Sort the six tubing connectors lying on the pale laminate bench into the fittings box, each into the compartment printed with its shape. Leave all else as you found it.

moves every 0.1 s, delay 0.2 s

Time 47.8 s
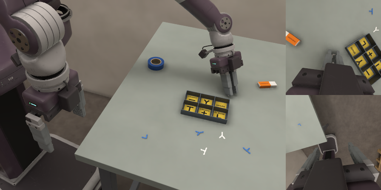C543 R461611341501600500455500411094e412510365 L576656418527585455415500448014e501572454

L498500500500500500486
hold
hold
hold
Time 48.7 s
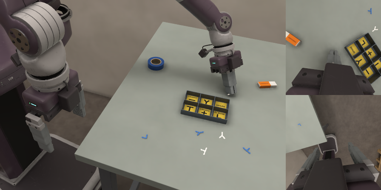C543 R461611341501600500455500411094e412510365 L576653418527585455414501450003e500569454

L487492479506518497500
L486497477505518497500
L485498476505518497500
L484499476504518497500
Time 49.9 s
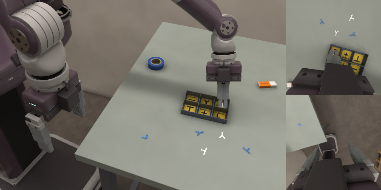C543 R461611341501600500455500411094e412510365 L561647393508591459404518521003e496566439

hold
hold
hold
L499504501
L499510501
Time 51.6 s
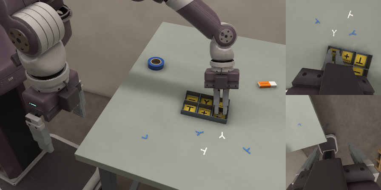C543 R461611341501600500455500411094e412510365 L560650393508591458405520525013e497570439

L499494484498485504500
L499497479497484504500
L499499477496483504500
L500500478496483505500
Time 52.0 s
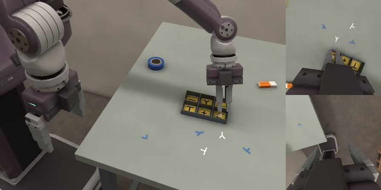C543 R461611341501600500455500411094e412510365 L560645387511590458401515507013e495565437

L500501478496483505500
L500503479496483504500
L499507480496484504500
L499508481495485504500
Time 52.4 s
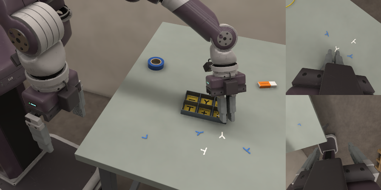C543 R461611341501600500455500411094e412510365 L560646378515588456402508482013e494568432

L499507486496488503500
L499504493497492502500
L499500497499496501500
L499499499
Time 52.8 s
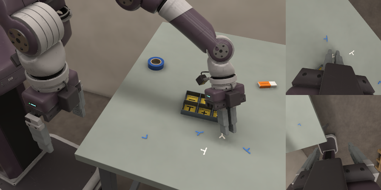C543 R461611341501600500455500411094e412510365 L560649370519587455407501462013e493572428

hold
hold
hold
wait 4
L499499502
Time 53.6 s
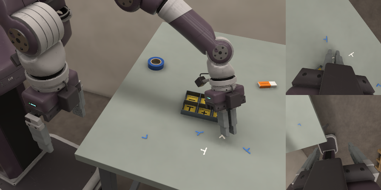C543 R461611341501600500455500411094e412510365 L560649370520587455408500460013e493573427

hold
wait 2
L499509501499500499500
L499519502
L498517502499499500500
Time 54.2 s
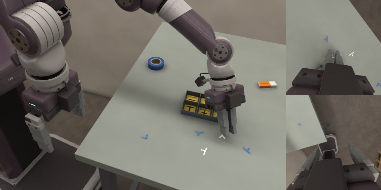C543 R461611341501600500455500411094e412510365 L560649370520587455408500460013e493573428

L499509501
hold
L498501501
L499501501500500500487
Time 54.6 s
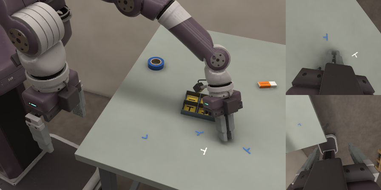C543 R461611341501600500455500411094e412510365 L561656370520586454409500460013e494577428

hold
L499501501
hold
L499499501
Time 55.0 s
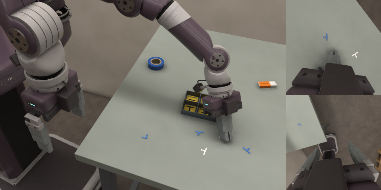C543 R461611341501600500455500411094e412510365 L560656371521586454409500459002e494577428

L499490502501496499500
L498479505502491499500
L496471512502487498500
R498499501 L495473520501484497500
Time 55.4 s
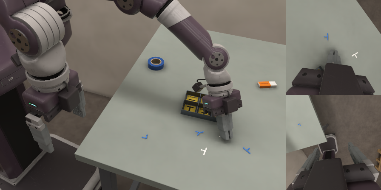C543 R461611341501600500455500411094e412510365 L561654371523586455410501456003e493575428

L495483525501483497500
L495493528501482497500
L496498529501482496500
L496499529500483495500
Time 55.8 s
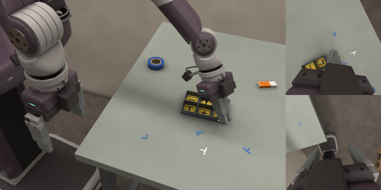C543 R461611341501600500455500411094e412510365 L559645379536586463423505436003e488558429

L496499526500486495500
L496498520499489496500
Re501500501 L497498515498491498500e492499505
Re501500501 L497499517499490497500e482512510
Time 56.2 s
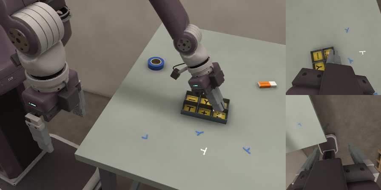C543 R461611341501600500455500411094e412510365 L557645390549583472440509421003e485550431

L497499521499488495500
L496499523498487494500
L494503524497486494500
L494506524496485493500
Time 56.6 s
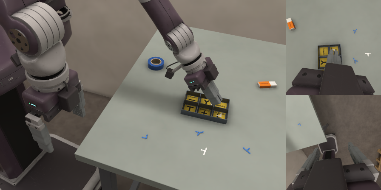C543 R461611341501600500455500411094e412510365 L557644398557579478453510412003e478553435

Re501500501 L496506520497487494500e476527512
L497503513497491496500e488514506
Re500501500 L498501507498495498500e494507503
hold
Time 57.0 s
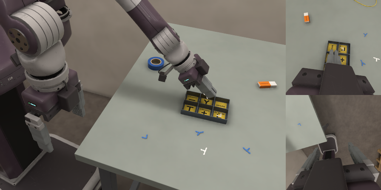C543 R461611341501600500455500411094e412510365 L555646406567573486471508405003e466565442

hold
hold
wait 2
L499504500500500501500
L499510499
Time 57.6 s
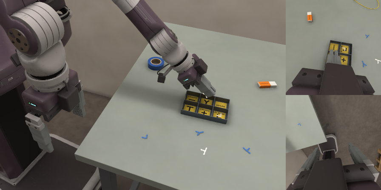C543 R461611341501600500455500411094e412510365 L555646407568572487474507404003e464567443

L499514499501500501500e506508496
L500514499e507507496
L499511500e505506498
L499506501499500499510
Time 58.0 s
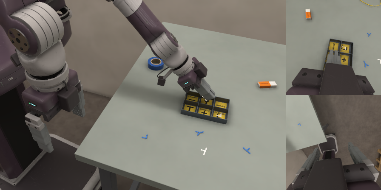C543 R461611341501600500455500411094e412510365 L555650407567573487474508404003e466569442

hold
L499499501500500500500
L499499500
L499497500
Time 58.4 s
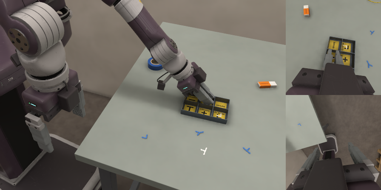C543 R461611341501600500455500411094e412510365 L555654407568573487474507404013e466571441

Re501499500 L499485500e502485499
Re501499500 L500474499500500501500e505471497
Re501500499 L503477493503499507500e519464487
Re502501500 L507486486506498513500e533466476
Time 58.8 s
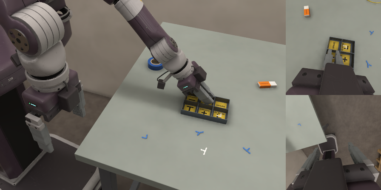C543 R461611341501600500455500411094e412510365 L555651407567573487474508404013e467568441

Re501500501 L510495478507498517500e538478471
L510499472507500517500
L510499467502507511500
L511497466496514503500
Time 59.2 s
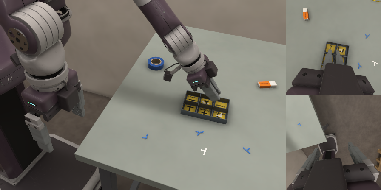C543 R461611341501600500455500411094e412510365 L558645401555583494475510404013e478556433

L512497468493517498500
L513496468492517497500
L514496468492517496500
L515497468492517495500
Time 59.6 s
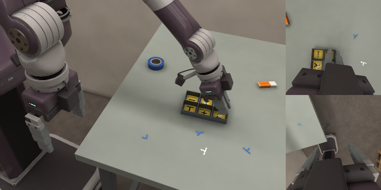C543 R461611341501600500455500411094e412510365 L562646387545588485458506409013e485560427

L515498468492517494500
L514499469492516494500
L513502470492516493500
L512506473492515492500
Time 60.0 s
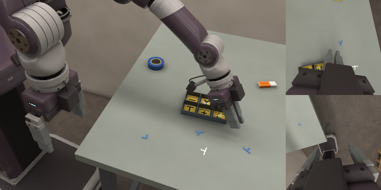C543 R461611341501600500455500411094e412510365 L568646374543583466438500422013e489568426

L509504481493512493500
L506500489495508495500
L504497495
L502497499498501498500
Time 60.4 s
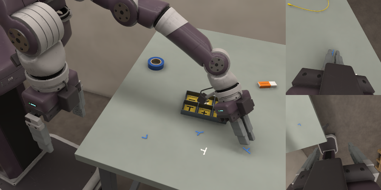C543 R461611341501600500455500411094e412510365 L572650362541576449423499437013e492584426

hold
hold
hold
hold
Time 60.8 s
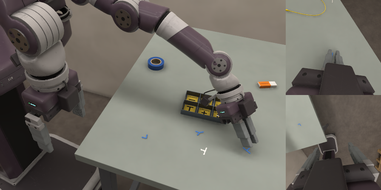C543 R461611341501600500455500411094e412510365 L573649361541573446420500439013e492587426

hold
L498508502
L497517502
L498516502499501500500
L499509501
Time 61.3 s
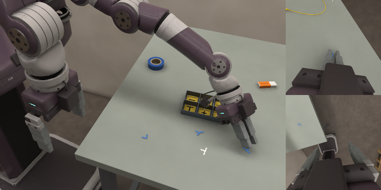C543 R461611341501600500455500411094e412510365 L573652361541573446421500439013e492588426

hold
hold
hold
L498501501500500500487
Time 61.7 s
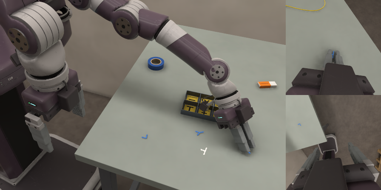C543 R461611341501600500455500411094e412510365 L573655361541573445420499440013e492593427

hold
hold
hold
L499499501500499500500
L497489503500497502500
